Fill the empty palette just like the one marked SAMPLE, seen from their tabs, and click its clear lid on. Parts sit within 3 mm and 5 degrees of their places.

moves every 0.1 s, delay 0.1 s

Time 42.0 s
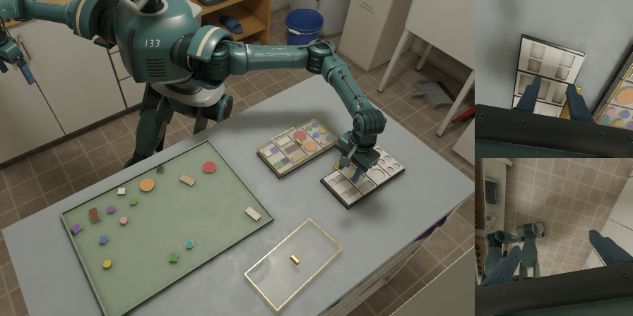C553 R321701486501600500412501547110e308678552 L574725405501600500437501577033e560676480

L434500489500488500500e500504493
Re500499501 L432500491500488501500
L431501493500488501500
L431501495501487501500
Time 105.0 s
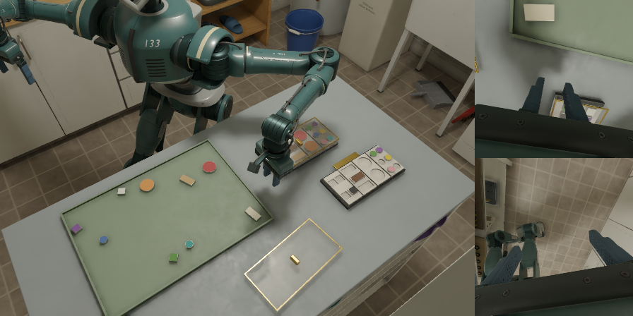C553 R321701486501600500412501547110e308678552 L516725399501600500444501583032e559673461

L438500477
L438500477
L438500477
L438500477
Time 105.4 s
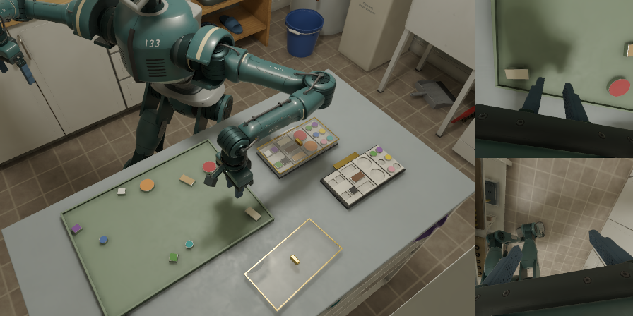C553 R321701486501600500412501547110e308678552 L489725389501600500444501583032e549674434

L438500477
L438500477e456500450
L438500477e452498455
L438500477
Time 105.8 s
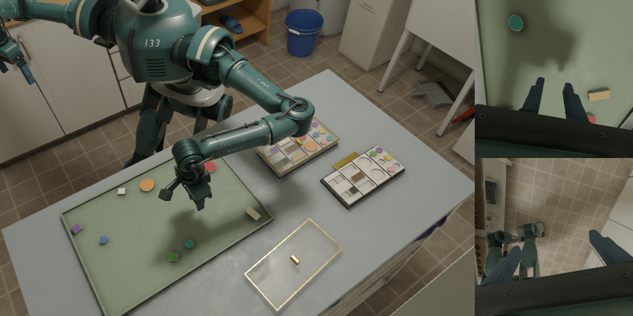C553 R321701486501600500412501547110e308678552 L462725380501600500444500583032e530674412

L437500477
L437500477499500501500
L438500477
L438500477
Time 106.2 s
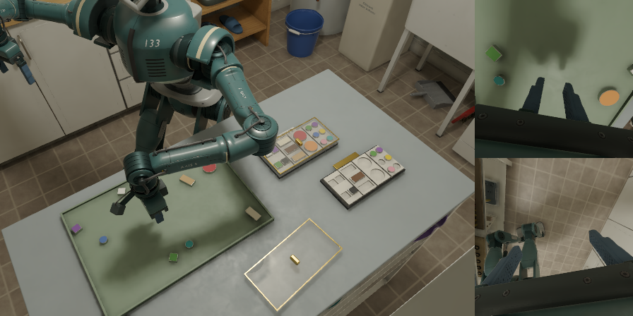C553 R321701486501600500412501547110e308678552 L439725372500600500444500583032e512675402

L439500477e436497487
L445503479e441497494
L453507481e448500499
L466512486
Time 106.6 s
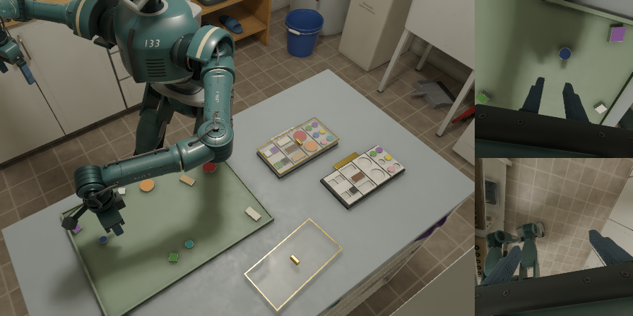C553 R321701486501600500412501547110e308678552 L412727362500600500444500583032e479674396

L478514490
L490509494
hold
hold
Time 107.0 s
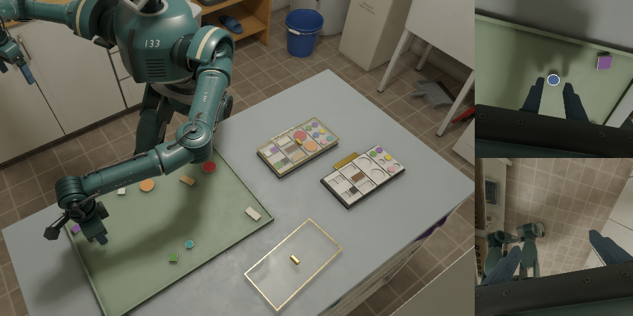C553 R321701486501600500412501547110e308678552 L406730360500600500444500583032e472676397

hold
L500501500
hold
L500500500
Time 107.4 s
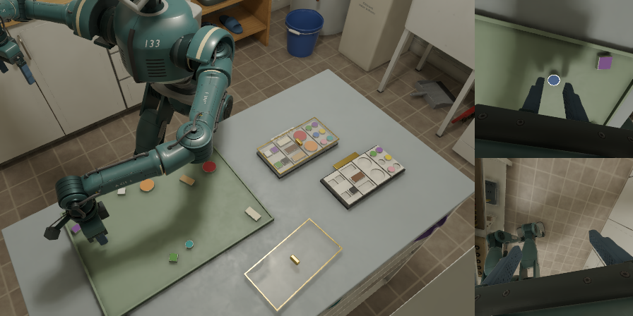C553 R321701486501600500412501547110e308678552 L406731360500600500444500583032e472676397

hold
L500504500
L500511500
L500515500
L500513499
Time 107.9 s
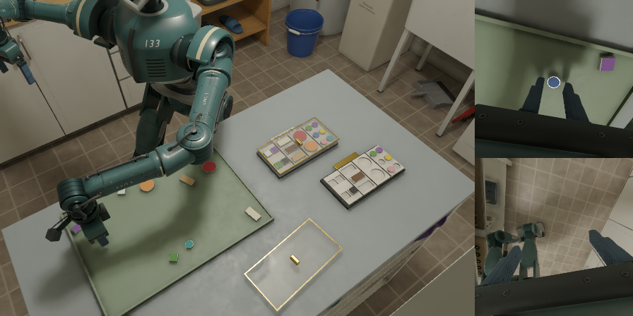C553 R321701486501600500412501547110e308678552 L406734360500600500444500583032e472678397

L500509500
hold
hold
L500500500500499500481
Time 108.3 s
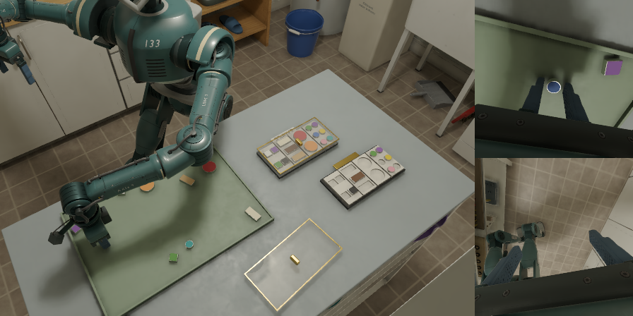C553 R321701486501600500412501547110e308678552 L406736360500600500444500583032e472679397

hold
hold
hold
hold
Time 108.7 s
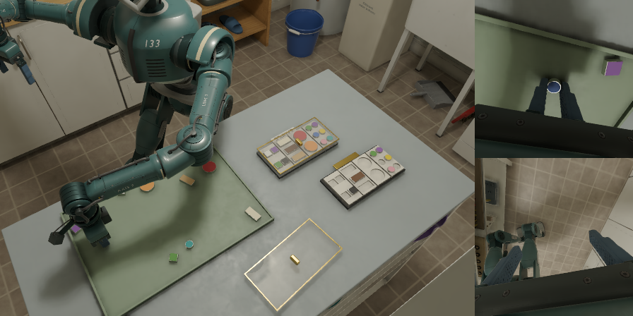C553 R321701486501600500412501547110e308678552 L406737360500600500444500583021e472679397

hold
L500493500500500500490
L501485500
L508478502
L517477506
L531484510
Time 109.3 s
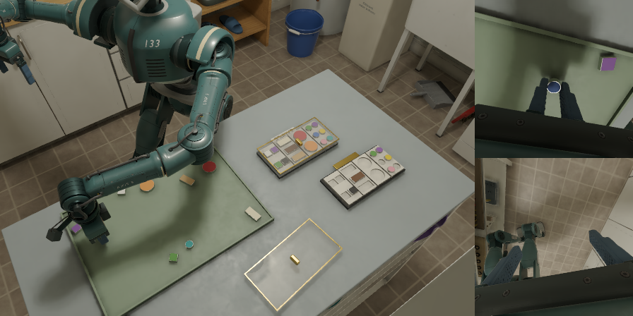C553 R321701486501600500412501547110e308678552 L408730360500600499444500583020e476676396

L543492513e550495500
L554498516e559496504
L561500519
L565501521
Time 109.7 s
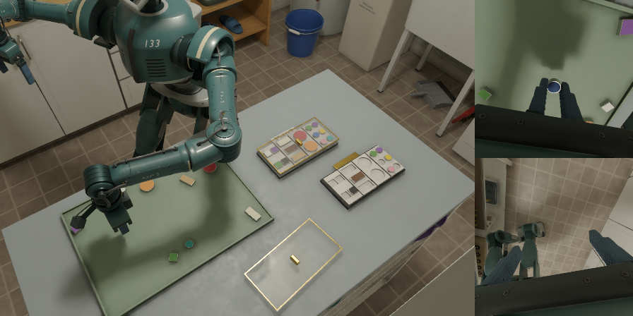C553 R321701486501600500412501547110e308678552 L424726365499600499444501583020e493674397

L565501521
L565501521501501499500
L565501521
L565500521
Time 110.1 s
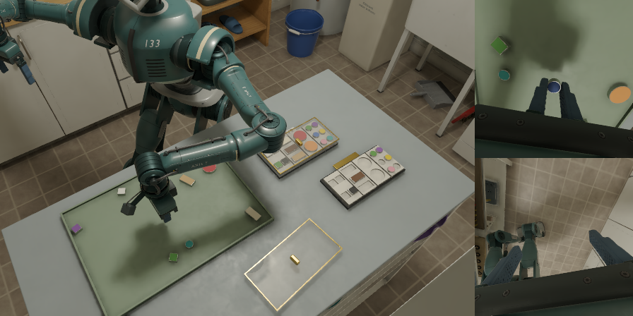C553 R321701486501600500412501547110e308678552 L451726374500600499444501583020e520675406

L565500521
L565501521
L565501520
L564500520
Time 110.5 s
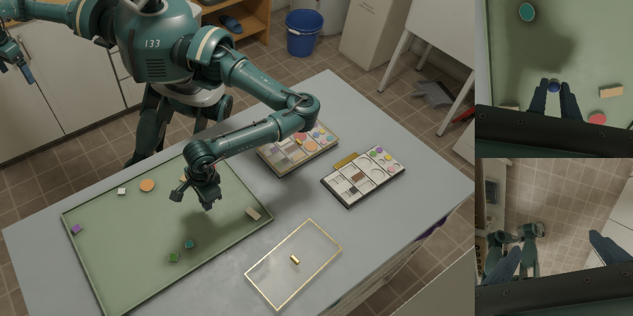C553 R321701486501600500412501547110e308678552 L478727382500600499444501583020e542675424

L564500520
L564500521e525497556
L564500521501500500500e519500556
L563500520e513500553
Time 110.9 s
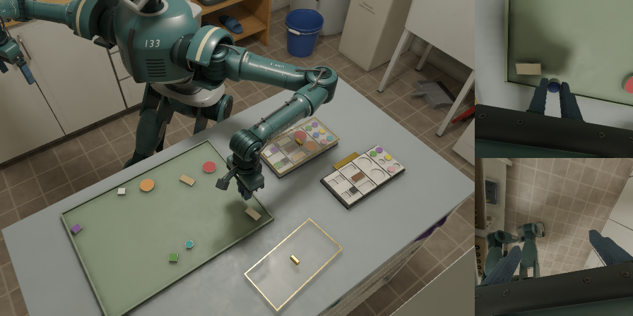C553 R321701486501600500412501547110e308678552 L509726392500600499444501583020e558673454

L564500520e509499552
L564500520e505499548
L564500520e501499540
Re500499500 L563500519e499499535
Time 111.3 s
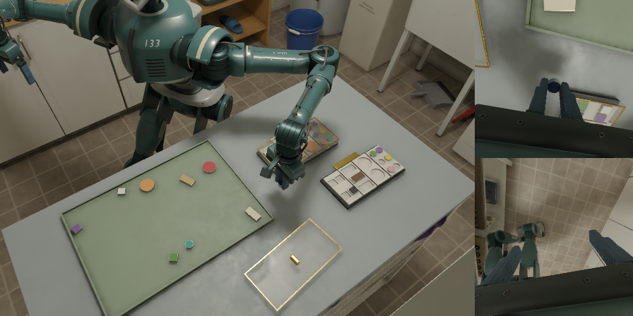C553 R321701486501600500412501547110e308678552 L533726399500600499444500583020e560673471

L563500519e498498529
L564500520e498500523
L564500520
L564500520
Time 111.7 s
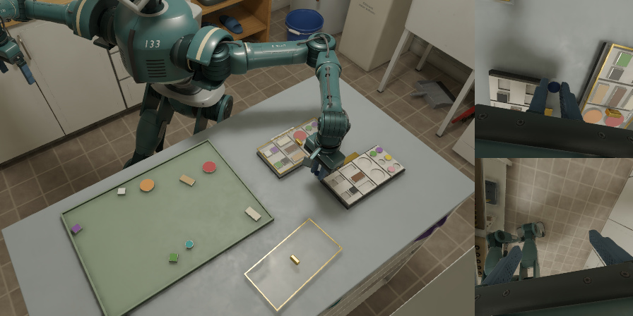C553 R321701486501600500412501547110e308678552 L561726408500600500444500583020e559672484

L564501520
L564500519
L563500518
L557500516
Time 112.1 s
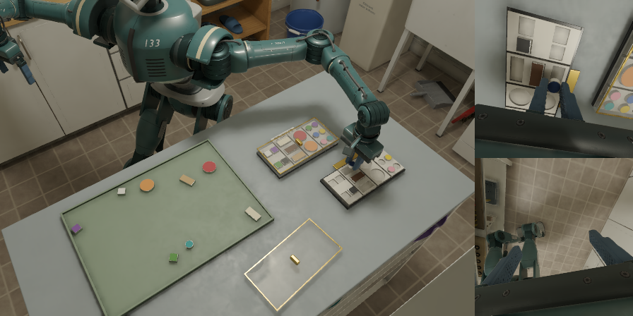C553 R321701486501600500412501547110e308677553 L592726418500600500444500583020e559672485

L548501514
L535507509
L523512505
L512509501
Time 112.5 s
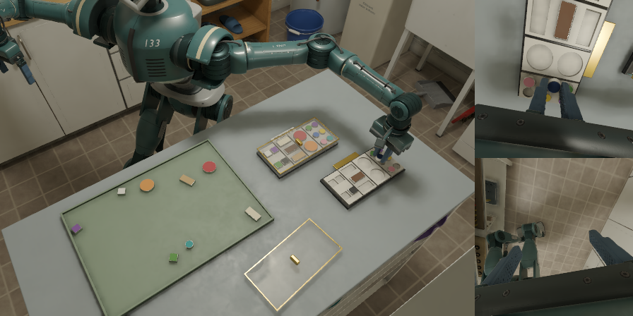C553 R321701486501600500412501547110e308677553 L609727423501600500444500583020e560672481

L504503500
hold
hold
L499504500
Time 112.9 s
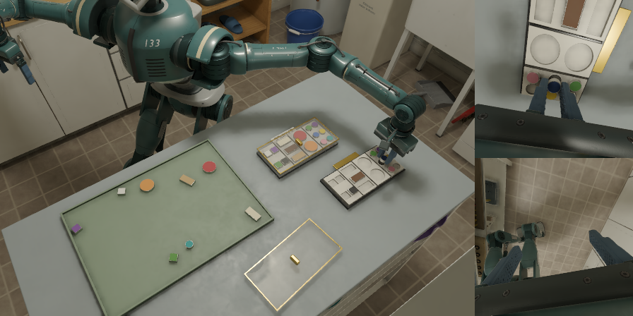C553 R321701486501600500412501547110e308677552 L612730424501600500444501583020e560673479

L499508500
L500508500
L500507499
L500506499
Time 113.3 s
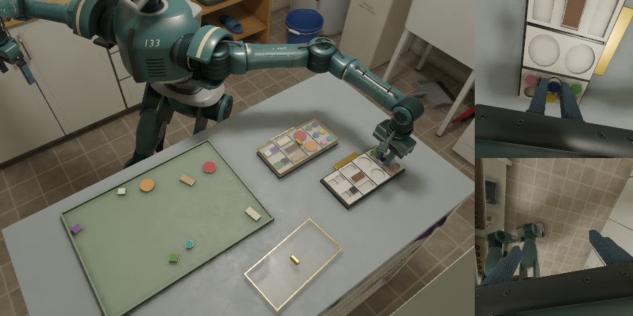C553 R321701486501600500412501547110e308677552 L612732424501600500444501583020e560674479

L500505500
hold
hold
hold
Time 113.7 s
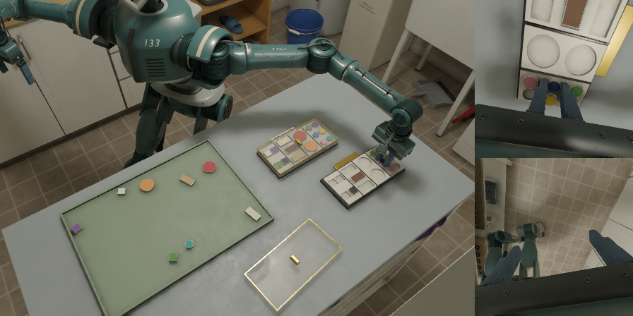C553 R321701486501600500412501547110e308677552 L612734424501600500444501583020e560675479

L500501499500500499514
L500501499500500500505
hold
L500501500500500500500
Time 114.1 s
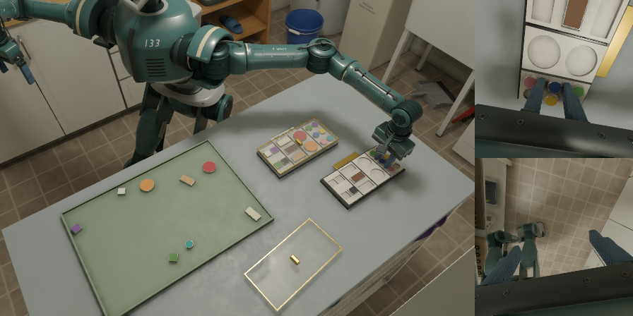C553 R321701486501600500412501547110e308677552 L612734424501600500444501583025e560675479

L500500500
L500493500
L499486500
L493481497500501500500
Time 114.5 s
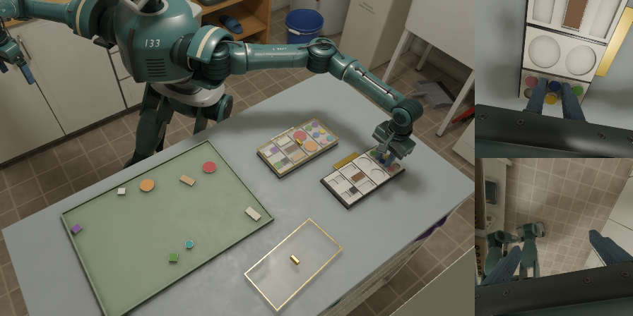C553 R321701486501600500412501547110e308677552 L612731424502600500444501583025e560673480

L484482492500502500507
L472489486500503500500
L460496481500505500500e500503507
L449500475500506500500e500504504
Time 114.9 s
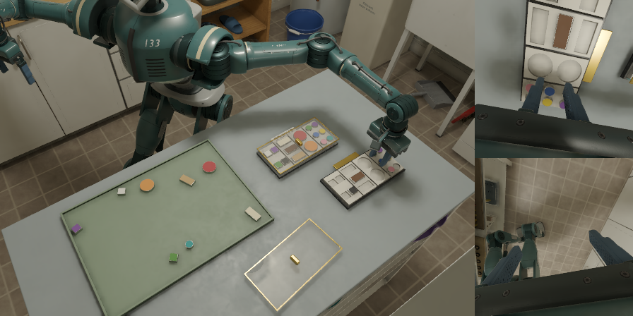C553 R321701486501600500412501547110e308677552 L603726419502600500447501585032e560671482

L442501471500507501500
L440501471500508501500
L439500471500508501500
L438500470500507501500
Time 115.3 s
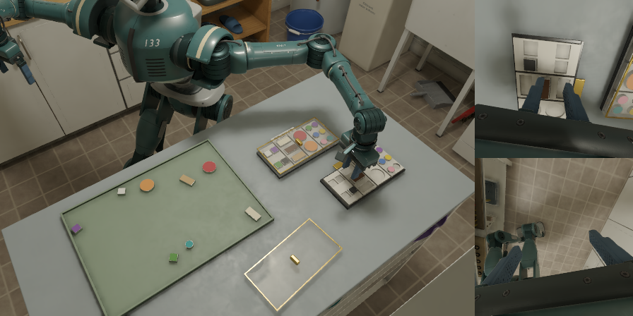C553 R321701486501600500412501547110e308677553 L575726406502600499458501591032e560672480

L439500469500507501500
L439500469500508501500e500502468
L439500470500508500500e499504465
L439500470500507500500e497504461
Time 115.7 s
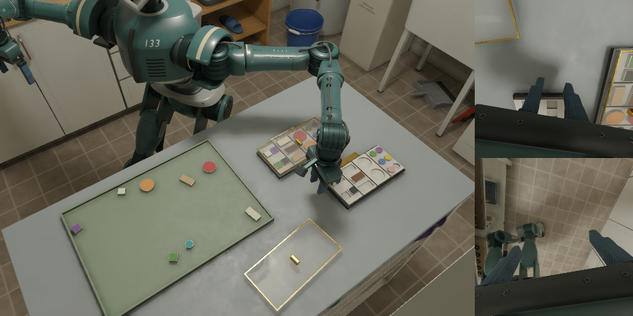C553 R321701486501600500412501547110e308678552 L549726393502600499468501595032e560672468

L440500470500507501500
L440500470500508501500
L439500470500508500500
L439500470500507500500
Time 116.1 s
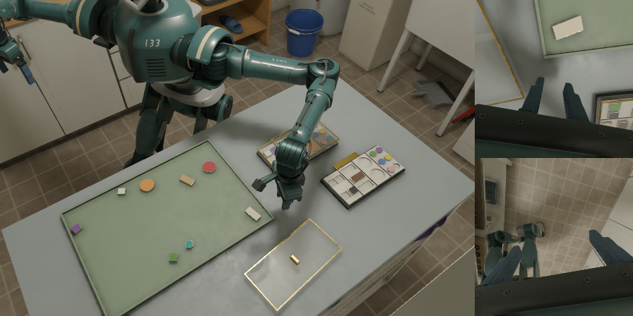C553 R321701486501600500412501547110e308677552 L526726382501600499478501597032e557673454

L440500470500507501500
L440500470500507501500
L439500470499508500500
L439500469499508500500
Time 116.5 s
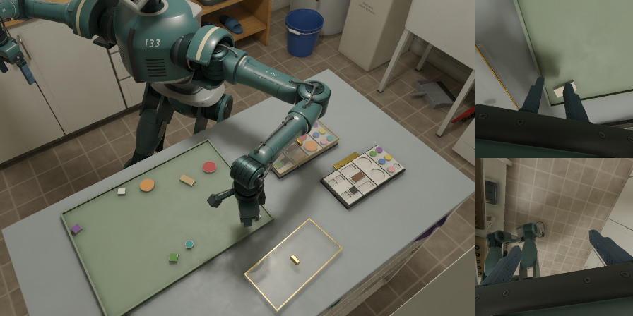C553 R321701486501600500412501547110e308677552 L500726369501600500488500599032e548674432

L440500469500508500500e458501455
Re500502499 L440500470500507501500e455499458
L440500470499507501500e451499463
L446501473499507500500
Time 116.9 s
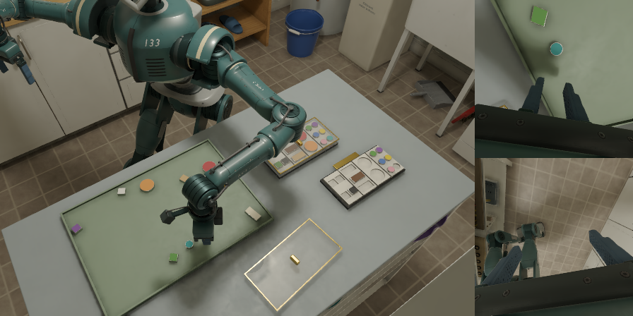C553 R321701486501600500412501547110e308678552 L471726355500600500500500600032e524675408

L454502477499506500500
L467508483499504500500
L479513488
L490510494499501501500
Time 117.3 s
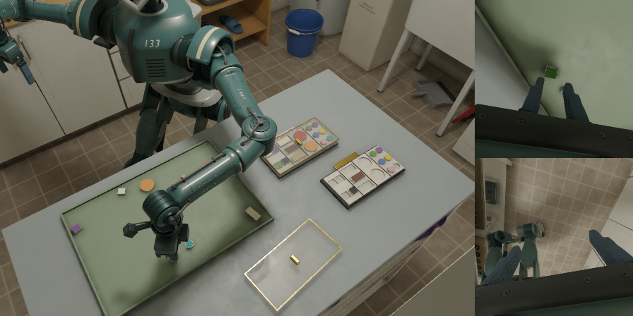C553 R321701486501600500412501547110e308678552 L456729348501600500507500600032e511675401

hold
L501500500
L501500500500500500500
hold
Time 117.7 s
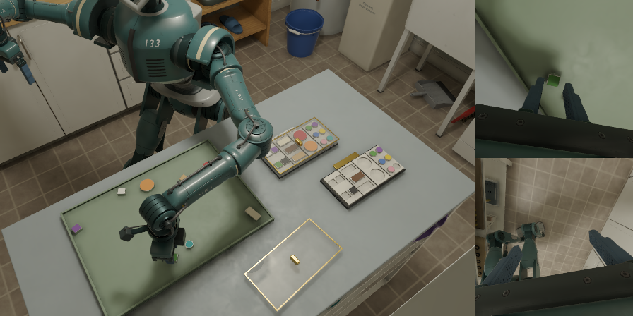C553 R321701486501600500412501547110e308678552 L455730347500600499507501600032e509676401

hold
L500508500
L500515500500501500500
L501516500
L500511500
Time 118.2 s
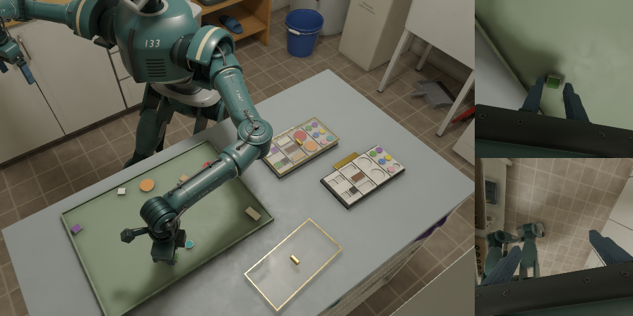C553 R321701486501600500412501547110e308678552 L455734347500600499508501600032e509678401

L500506500
hold
hold
L500499500500500500480
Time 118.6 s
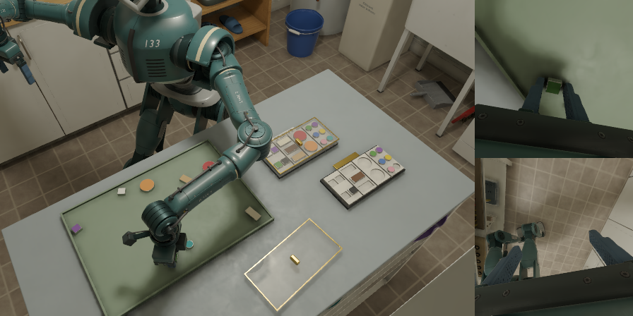C553 R321701486501600500412501547110e308678552 L455737347500600499508501600032e508679401

hold
hold
hold
hold
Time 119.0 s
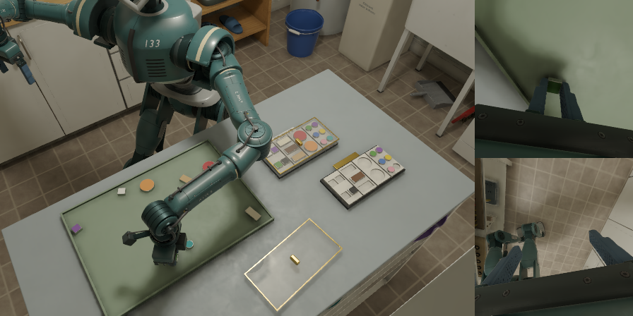C553 R321701486501600500412501547110e308678552 L455736347500600499508501600021e508679401

hold
L500493500
L501485500
L508478503500499500500
L517477507500497500500
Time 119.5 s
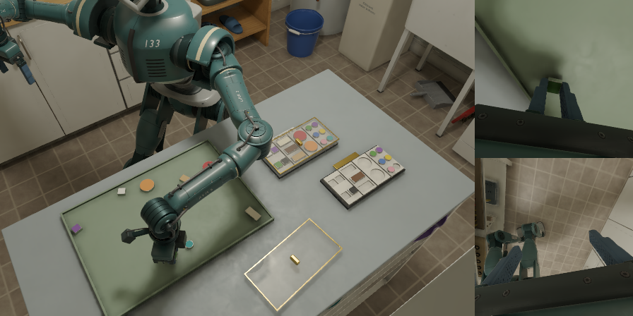C553 R321701486501600500412501547110e308678552 L456731347500600499508501600021e510677401

L530483512500495500500
L542493516501494500500e537493517
L553499520501492500500
L560500523501491500500
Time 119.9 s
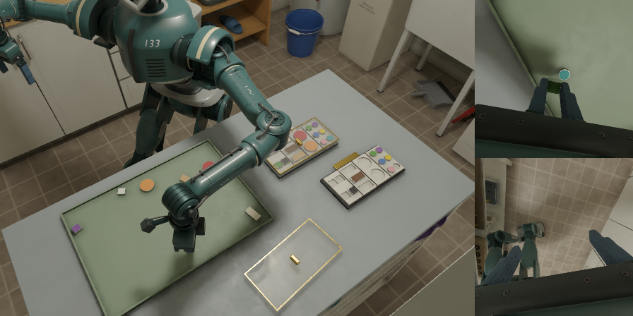C553 R321701486501600500412501547110e308678552 L473726353500600499499501600021e525674409

L563500525500490499500
L564500524500490499500
L563500524501490500500
L563500524501490500500
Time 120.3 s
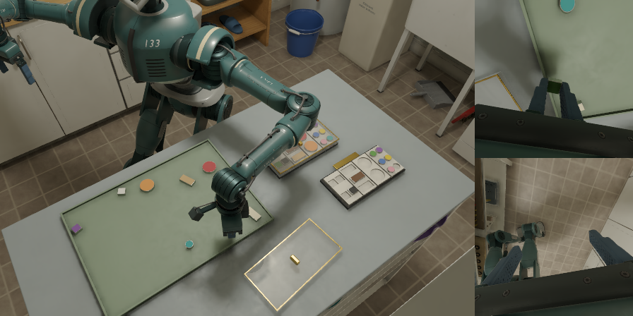C553 R321701486501600500412501547110e308678552 L500726364500600499484501599021e544674426

L563500524500490500500
L563500524500490500500
L563500524501490500500
L563500524501490499500e517500539
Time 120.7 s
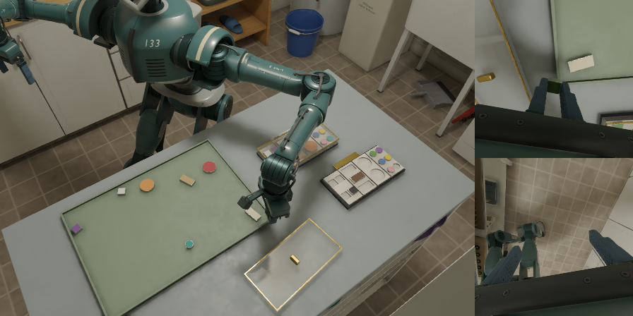C553 R321701486501600500412501547110e308678552 L527726374500600499470501595021e554673445

L564500524500490499500
L563500524500491500500
L563500524500491500500
L562500523500490500500
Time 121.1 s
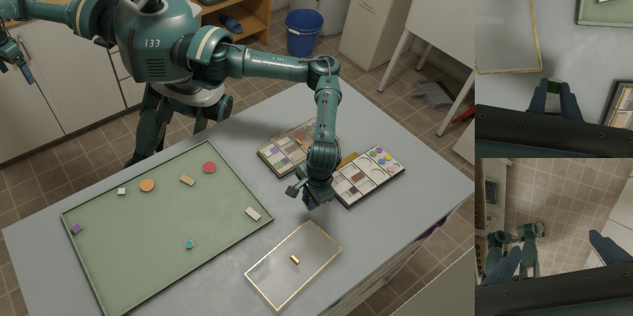C553 R321701486501600500412501547110e308678552 L554726384500600499457501590021e559672460

L557500521500491499500
L548501518500493499500e502502513
L534507513500494499500
L523512508500496500500
